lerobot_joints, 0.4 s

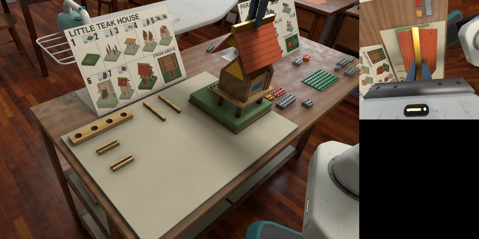R joints 27 4 101 1 75 -89, 446 -193 349, 1 1 -100, -88 47 0, 13. Torso joints 464. Base. Camera 346 620 651, 27 -71 -66, -92 -40 5
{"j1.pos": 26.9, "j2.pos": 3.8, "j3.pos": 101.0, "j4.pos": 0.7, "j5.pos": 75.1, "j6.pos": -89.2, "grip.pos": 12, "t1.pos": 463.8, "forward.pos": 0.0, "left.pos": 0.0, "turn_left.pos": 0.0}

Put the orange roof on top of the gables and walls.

{"j1.pos": 28.7, "j2.pos": 3.5, "j3.pos": 104.4, "j4.pos": 0.4, "j5.pos": 71.7, "j6.pos": -93.7, "grip.pos": 0, "t1.pos": 463.8, "forward.pos": 0.0, "left.pos": 0.0, "turn_left.pos": 0.0}
